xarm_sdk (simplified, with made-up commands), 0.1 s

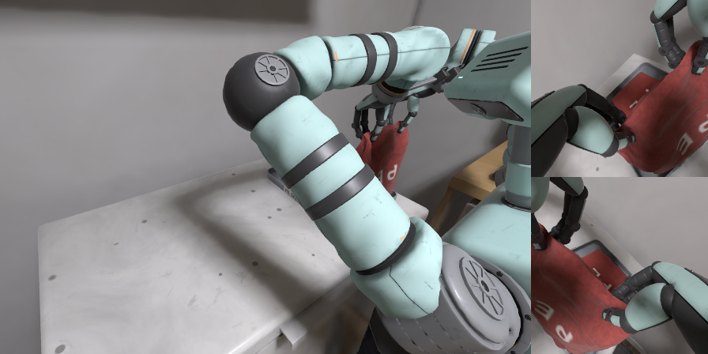R 395 -147 230, -13 16 -98, 99 12 -11, 4, tips 15 32 104, 20 48 105, 4 48 105. L 396 -32 230, -13 -16 -98, -98 16 10, 3, tips 14 -32 104, 18 -49 105, 3 -48 105. Base. Camera 101 497 447, 67 -53 -51, -60 -80 5
right.set_servo_cartesian([394.6, -146.5, 229.7, -173.6, -9.7, 95.8])
right.set_gripper_position(38)
right.move_thumb(15.3, 31.5, 103.8)
right.move_index(19.6, 47.6, 105.4)
right.move_middle(4.1, 47.8, 105.5)
left.set_servo_cartesian([396.3, -32.2, 230.1, 173.9, -10.0, -98.2])
left.set_gripper_position(34)
left.move_thumb(14.1, -32.4, 103.5)
left.move_index(18.0, -49.0, 105.1)
left.move_middle(3.2, -47.5, 104.9)
base.move(0.0, 0.0, 0.0)

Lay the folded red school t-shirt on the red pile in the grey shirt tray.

right.set_servo_cartesian([401.4, -146.8, 218.1, -173.3, -9.8, 95.7])
right.set_gripper_position(6)
right.move_thumb(15.6, 53.8, 93.6)
right.move_index(16.7, 32.8, 98.9)
right.move_middle(3.9, 39.3, 101.2)
left.set_servo_cartesian([402.9, -32.2, 218.1, 173.5, -10.0, -98.1])
left.set_gripper_position(0)
left.move_thumb(15.5, -53.2, 94.1)
left.move_index(16.8, -34.0, 98.7)
left.move_middle(3.8, -39.9, 101.1)
base.move(0.0, -0.1, 0.0)
